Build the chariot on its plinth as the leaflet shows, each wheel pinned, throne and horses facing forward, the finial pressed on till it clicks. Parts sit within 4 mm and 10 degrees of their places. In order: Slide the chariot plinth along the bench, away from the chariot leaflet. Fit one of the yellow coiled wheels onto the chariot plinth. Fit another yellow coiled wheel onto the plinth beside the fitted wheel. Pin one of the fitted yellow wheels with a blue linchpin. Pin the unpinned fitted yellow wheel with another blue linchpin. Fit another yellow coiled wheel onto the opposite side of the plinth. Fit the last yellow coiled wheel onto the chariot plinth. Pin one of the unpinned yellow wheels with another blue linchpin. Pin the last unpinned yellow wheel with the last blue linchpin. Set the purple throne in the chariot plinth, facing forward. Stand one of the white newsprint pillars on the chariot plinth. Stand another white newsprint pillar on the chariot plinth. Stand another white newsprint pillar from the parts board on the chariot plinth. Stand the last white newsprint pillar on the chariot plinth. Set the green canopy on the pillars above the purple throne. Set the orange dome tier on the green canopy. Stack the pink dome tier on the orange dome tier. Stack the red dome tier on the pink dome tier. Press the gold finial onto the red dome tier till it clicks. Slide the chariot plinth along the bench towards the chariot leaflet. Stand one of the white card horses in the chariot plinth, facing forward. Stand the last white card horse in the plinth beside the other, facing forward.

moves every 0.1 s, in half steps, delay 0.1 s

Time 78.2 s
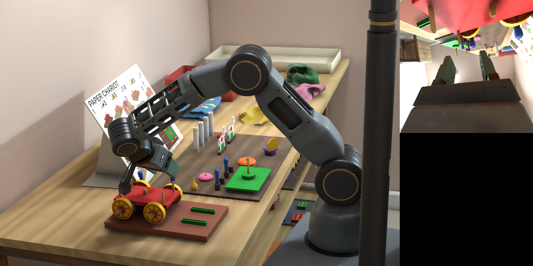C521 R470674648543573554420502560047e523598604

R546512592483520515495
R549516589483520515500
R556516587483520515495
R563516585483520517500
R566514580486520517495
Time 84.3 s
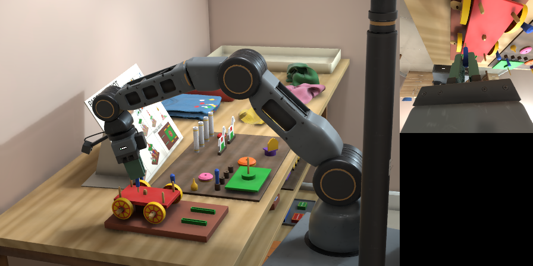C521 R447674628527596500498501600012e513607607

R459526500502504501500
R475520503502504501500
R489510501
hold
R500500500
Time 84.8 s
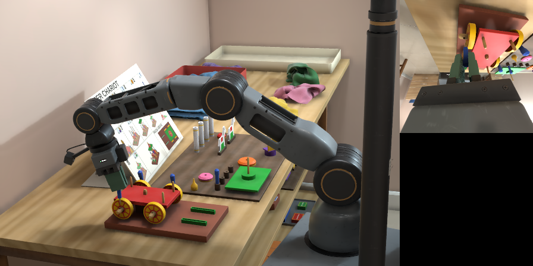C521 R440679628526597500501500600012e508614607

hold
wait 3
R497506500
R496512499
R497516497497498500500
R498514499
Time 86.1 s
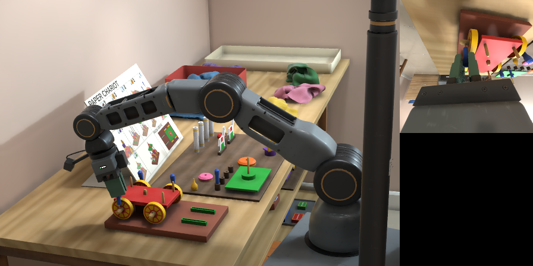C521 R439684627526597499501500600012e507616608

R500516500
hold
hold
R500500500
hold
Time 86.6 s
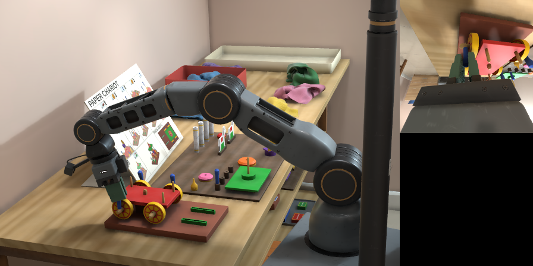C521 R439686627526597499501500600012e506617608

hold
hold
hold
hold
R500500500500500500510
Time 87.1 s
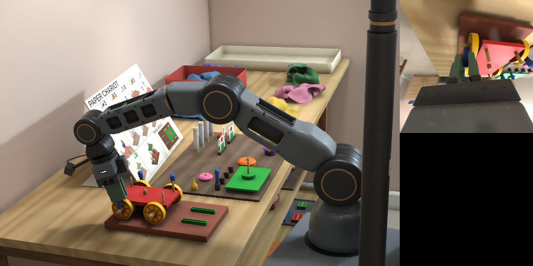C521 R439686627526597499501500600012e506617608

hold
hold
hold
hold
hold
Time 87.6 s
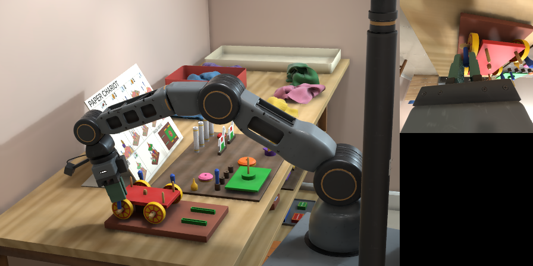C521 R439686627526597499501500600022e506617608

hold
hold
R500484500
R503466503
R515454510500500503500
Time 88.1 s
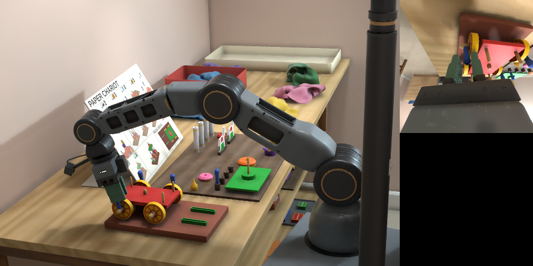C521 R439684627526597499501500600022e507616608

R530454520501498506506
R556466536501498506500
R576480549
R587492558
R588498559
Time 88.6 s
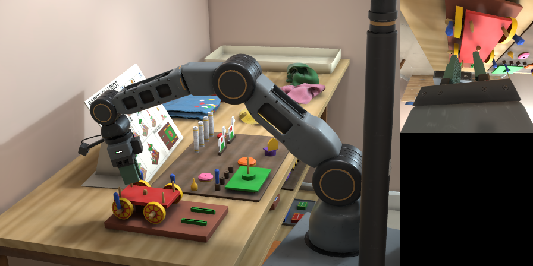C521 R452675636522598500500500600028e520602610

R590502561
R590502561500498497500
R589500562
R586502562
R585506564500500497500
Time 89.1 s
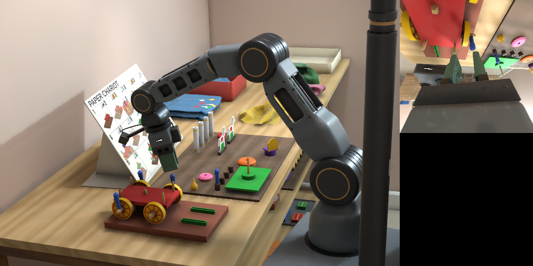C521 R476676653523597500499501600028e533593614

R581514566
R575520564501500496500
R566522559
R553520549
R544518538501500498500
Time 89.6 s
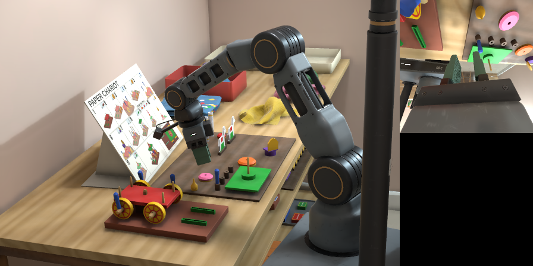C521 R495680669525597500499501600028e540593619

R530514527
R519508518501500498500
R510504510
hold
hold
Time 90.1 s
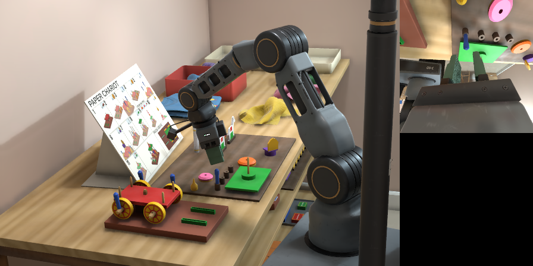C521 R501683675526597500499500600028e541593622

hold
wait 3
R502514501
R502528501498500499500
R502538501
R499540502
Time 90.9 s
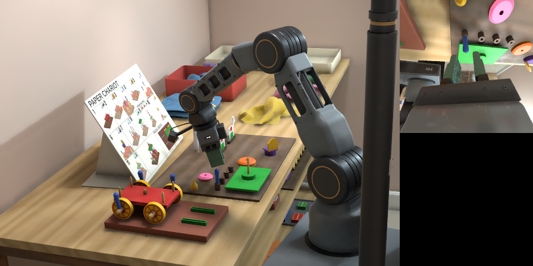C521 R502687675526596500499501600028e539595623

R500534500
R500524500
R500512500
hold
hold
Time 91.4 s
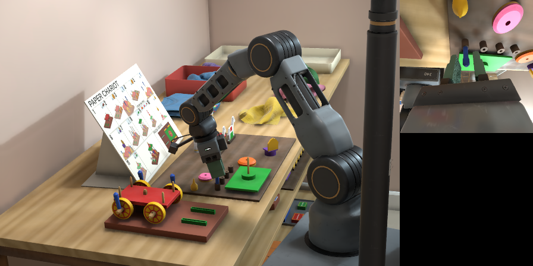C521 R502693675526596500499501600028e537596625

R500498500500500500482
hold
R500500500
hold
hold
R500500500500500500497
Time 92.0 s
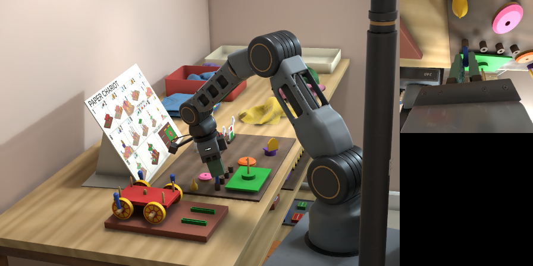C521 R502693675526596500499501600012e537596625

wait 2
R500488500
R500476500
R498460499
R497454495
R483458470501502498500
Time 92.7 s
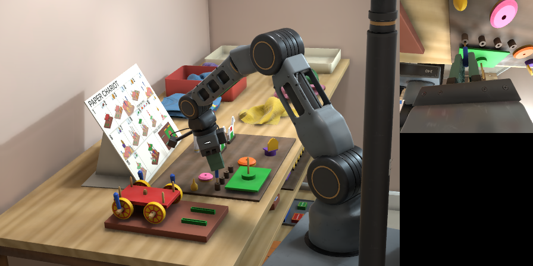C521 R501686675526597500499501600012e540594623

R467466442
R455472419501502498500
R454476408500502500500
R453476402500502503500
R454476401499500504500
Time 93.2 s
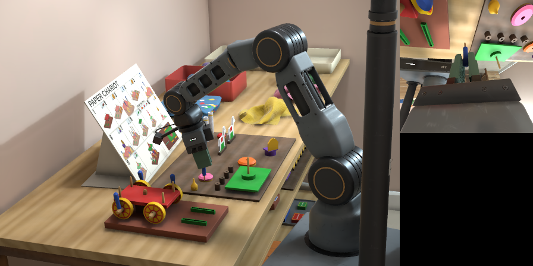C521 R490678654526596501501499600012e540590612

R454474401
R452474401
R446476405
R441482411497500500500
R431498426
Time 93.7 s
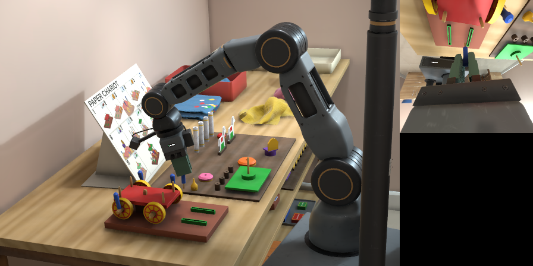C521 R477672628525597500500500600012e538588602

R425514446498500499500
R433526468
R446532484
R464530494
R476522498
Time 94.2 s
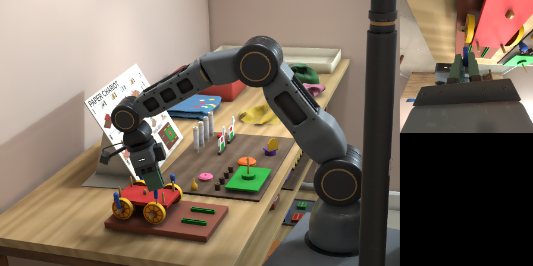C521 R462678620526596500500500600012e525596602

R490512500
R497504500
hold
hold
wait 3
R499506502
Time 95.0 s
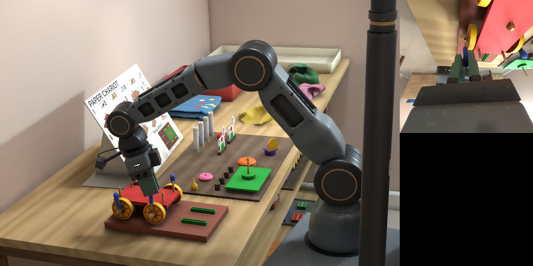C521 R460679620526597500500500600012e524597602

R499514502500502500500
R499516502
R499512502
R500510500
R500512500
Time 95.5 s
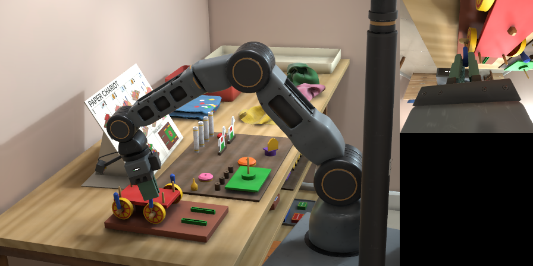C521 R460683620526597500501500600012e522598603

R500516500
R500518500
R500514500
hold
hold
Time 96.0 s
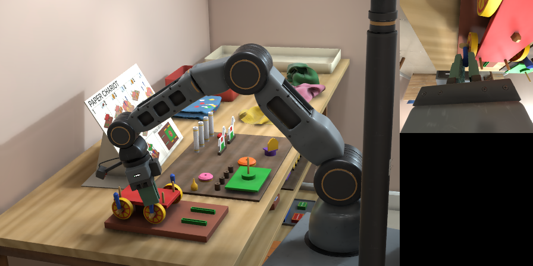C521 R460686620526597500501500600012e521599603

hold
hold
R500500500500500500510
hold
hold
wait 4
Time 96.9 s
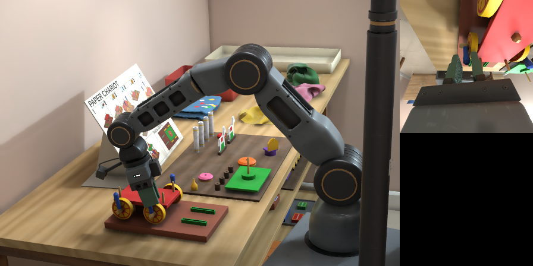C521 R460686620526597500501500600022e521599603

hold
hold
hold
R502486501
R502470501
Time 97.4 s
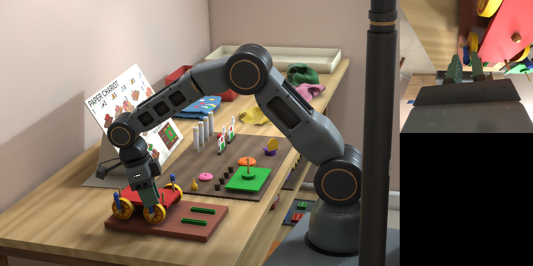C521 R460685620526597500501500600022e521598603

R504454498
R508444496
R521432494
R530424491
R533428491
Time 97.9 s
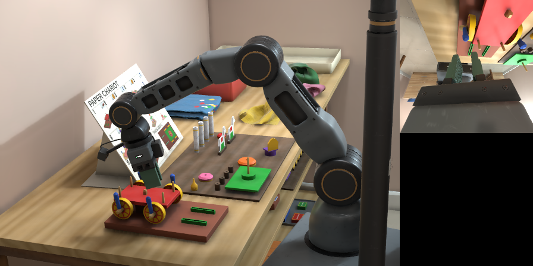C521 R464669619526597500501500600022e530592601

R530438491
R523452493
R517464495
R510482498
hold
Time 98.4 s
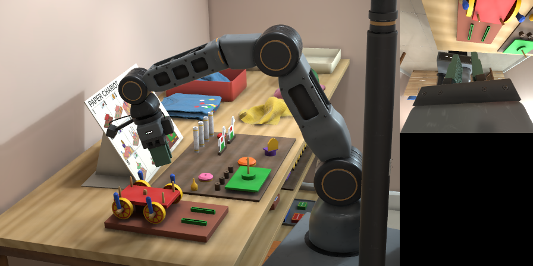C521 R470657617526597500501500600022e537588599

R500500500
hold
hold
B499500496
B497500489
B494500479
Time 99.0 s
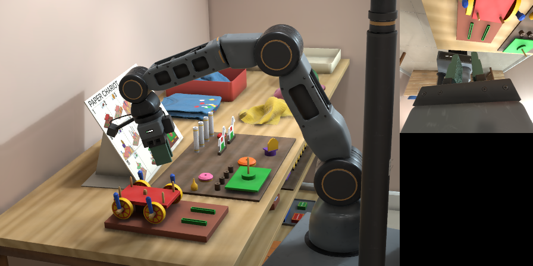C521 R471657618526597499502500600022e538588599

B492500470
R502500501 B490500462
B489501455
B487501448
B485501442
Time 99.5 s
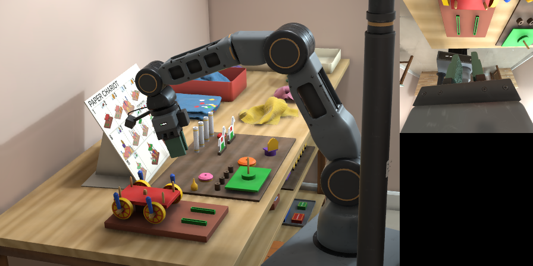C521 R482657632526597495517500599022e545588602

R502500501 B483501438
B481501432
B480501427
B479502422
B479502419
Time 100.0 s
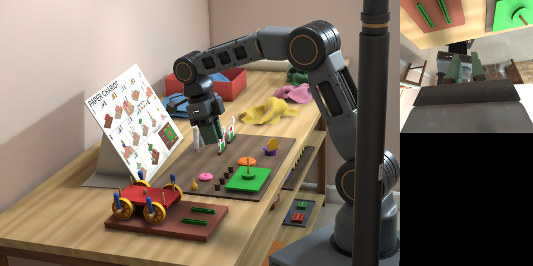C521 R506657650524597489542500591022e560588606

B478502417
B478502418
B477502416
B478502416
B478502417
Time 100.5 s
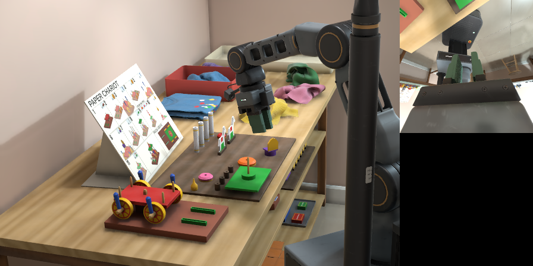C521 R539657663519597482568500574022e577588605

B479502420
B479502423
B480502427
B481502431
B483501437
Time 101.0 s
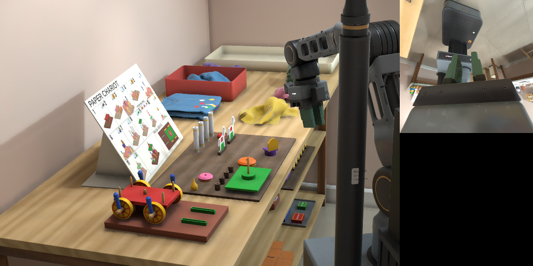C521 R572657666513597478586500552022e592588599

B485501443
B486501448
B488501455
B490501463
R499500502 B493501471
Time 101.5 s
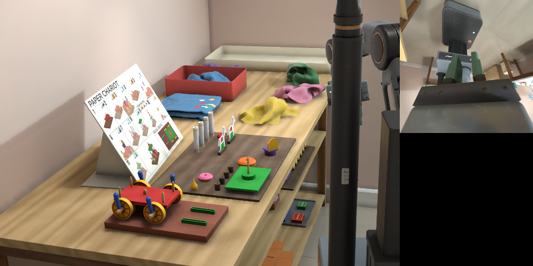C521 R593657662509597476594500535022e600588593

B495501478
R497500500 B497501486
hold
B505501499
B515501500
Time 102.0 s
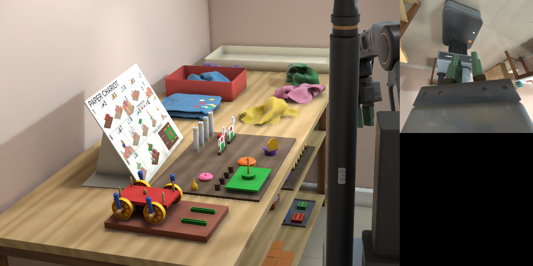C521 R598657662508597475595500531022e602588592

B527501499
B536500495
B544500493
B552500495
B559500497
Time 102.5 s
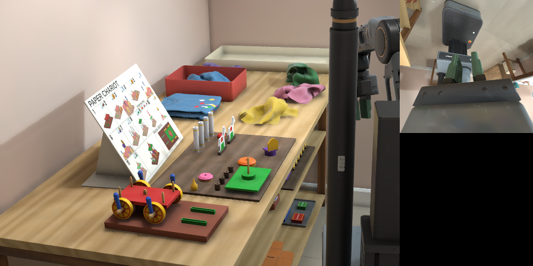C521 R600657681508597475595500532022e605588612

B564500496
B567499496
B570499497
B570499498
B568499499
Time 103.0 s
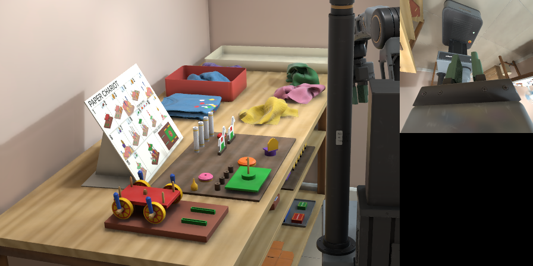C521 R607658717508597475595500532022e611588647

B565499500
B561499501
B555499501
B547499501
B539499502
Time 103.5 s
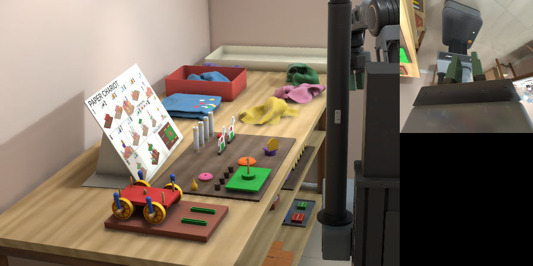C521 R612658748508596475595500531022e617588678

B530499502
B519499503
B509499503
B502499505
B500499509
